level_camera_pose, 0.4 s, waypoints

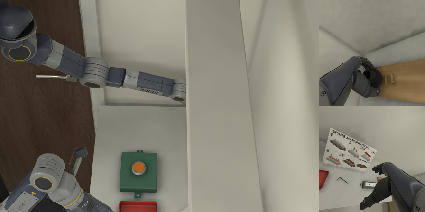R -120 1262 580, 0 100 0, 91 0 -42, 96, tips 15 -12 123, 21 106 124, 4 106 125, -13 107 122, -28 104 102. L 217 1637 1200, 0 100 0, -92 0 -38, 59, tips 15 -9 124, 24 -84 126, 6 -83 125, -10 -40 66, -21 -39 60. Base. Camera 1664, 2 79 61, 100 -2 0
R470816395500600500591500458096t500500500i500500500m500500500r500500500l500500500 L554909550500600500408500462059t500500500i500500500m500500500r500500500l500500500 B500500500

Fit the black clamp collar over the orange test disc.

L554909550500600500407499463039t500496500i500507500m500504500
